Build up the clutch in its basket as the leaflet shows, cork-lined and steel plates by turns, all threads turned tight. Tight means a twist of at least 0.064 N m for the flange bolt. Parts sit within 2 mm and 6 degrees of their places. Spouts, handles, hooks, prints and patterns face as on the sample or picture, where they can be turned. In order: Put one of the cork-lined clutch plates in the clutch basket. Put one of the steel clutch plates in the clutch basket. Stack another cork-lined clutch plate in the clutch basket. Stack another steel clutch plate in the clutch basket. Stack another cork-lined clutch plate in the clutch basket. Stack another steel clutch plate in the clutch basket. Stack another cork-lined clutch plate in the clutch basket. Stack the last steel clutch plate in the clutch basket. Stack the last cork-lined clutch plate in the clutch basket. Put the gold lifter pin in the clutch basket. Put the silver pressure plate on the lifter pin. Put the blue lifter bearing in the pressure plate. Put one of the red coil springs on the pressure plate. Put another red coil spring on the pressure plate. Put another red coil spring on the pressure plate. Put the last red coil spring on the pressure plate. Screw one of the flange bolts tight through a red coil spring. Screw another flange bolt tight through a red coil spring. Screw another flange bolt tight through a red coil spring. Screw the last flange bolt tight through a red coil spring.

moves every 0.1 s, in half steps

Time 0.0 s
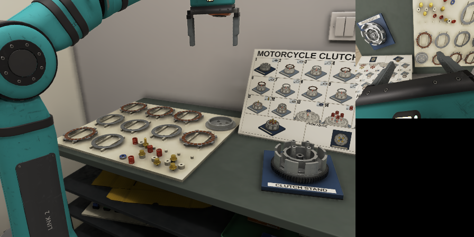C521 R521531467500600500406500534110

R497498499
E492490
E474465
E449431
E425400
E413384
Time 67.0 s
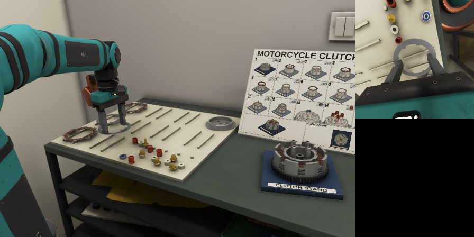C521 R443593478500600500437500423064

R635462441500498500500
R641474439
R644484436
R645490437
R645492437
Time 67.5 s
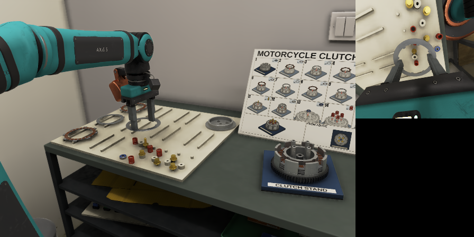C521 R469588467499600500437500422064

R645494438
R646494436
R646494436
R646492436
R646492436
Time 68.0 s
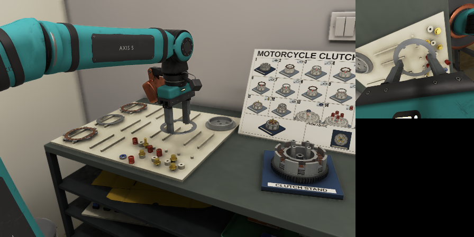C521 R496587456499600500437500422064

R646494436
R646492436
R646494436
R646492436
R645494438
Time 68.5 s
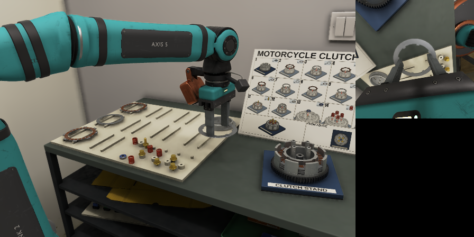C521 R524586444499600500437500422064

R645494438
R645494438
R646494436
R645492438
R642494440
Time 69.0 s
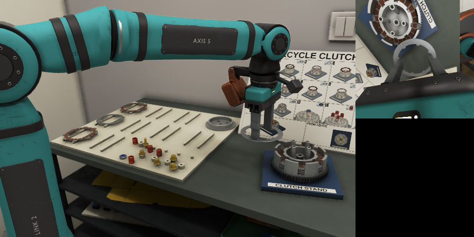C521 R551585433499600500437500422064

R627498447
R605506454
R572516468
R541522480
R518518491
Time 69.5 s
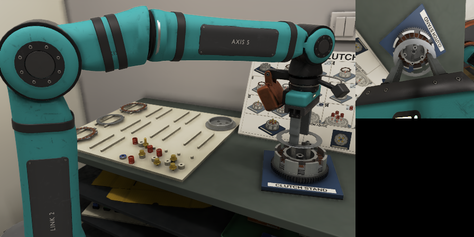C521 R570586425499600500437500422064

R506510495
hold
hold
hold
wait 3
R496496501
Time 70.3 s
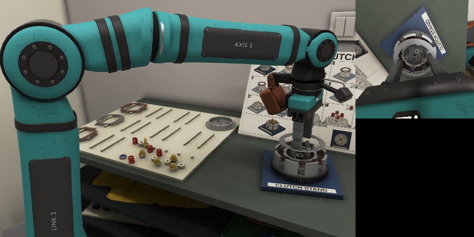C521 R571588424500600500437500422064

hold
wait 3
R496498498
R496502498
R496506498
R496510498
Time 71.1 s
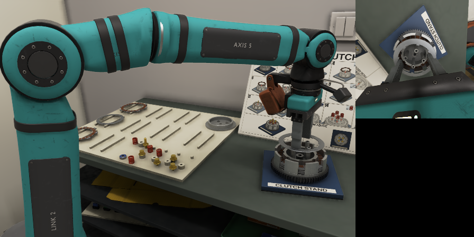C521 R571588425500600500437500422064

R497510500499498498500
R497512500
R499510498
R499512498
R499510498
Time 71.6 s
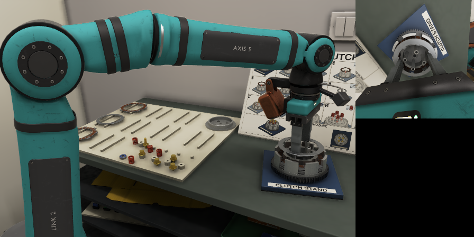C521 R571591425501600499438500421064

R499512498
R496510498
R496512498
R496510498
R499510498
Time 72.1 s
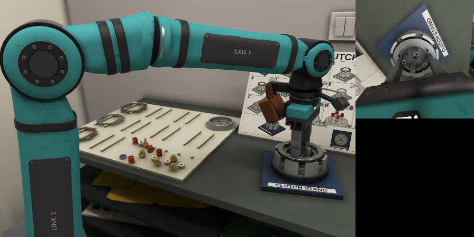C521 R571594425501600499438500421064

R499508498
hold
hold
hold
hold
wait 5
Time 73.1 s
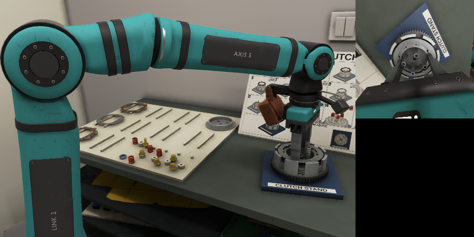C521 R571595424501600499438500421064

R500496500500500500495
hold
hold
R497498500
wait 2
R497480500
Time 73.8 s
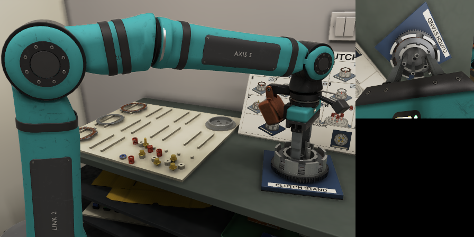C521 R571595425500600499438500421059

R496460498
R487436503
R473424508
R440436524
R407460540502498499495
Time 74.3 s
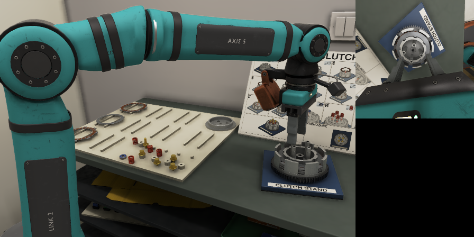C521 R567585427501600499438500422059

R377486554
R360500562
R354506563500498500500
R352508564501498502500
R349508564501496502500
